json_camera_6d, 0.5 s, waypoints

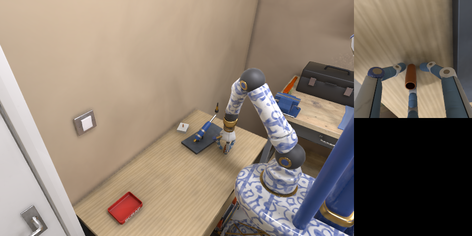R 284 182 1360, 0 81 59, 6 -59 81, 35, tips 0 -26 146, 22 12 146, -22 12 146. Base. Camera 977, 1 -80 -60
{"arm": {"position": [0.284, 0.182, 1.360], "rotation": [-0.998, -0.038, 0.052, 0.065, -0.590, 0.805], "gripper": 0.035, "thumb": [0.000, -0.026, 0.146], "index": [0.022, 0.012, 0.146], "middle": [-0.022, 0.012, 0.146]}, "base": [0.000, 0.000, 0.000]}

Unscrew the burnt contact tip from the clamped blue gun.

{"arm": {"position": [0.275, 0.047, 1.310], "rotation": [-0.842, -0.320, 0.434, 0.539, -0.499, 0.679], "gripper": 0.035, "thumb": [0.000, -0.025, 0.146], "index": [0.022, 0.013, 0.146], "middle": [-0.022, 0.013, 0.146]}, "base": [0.000, 0.000, 0.000]}
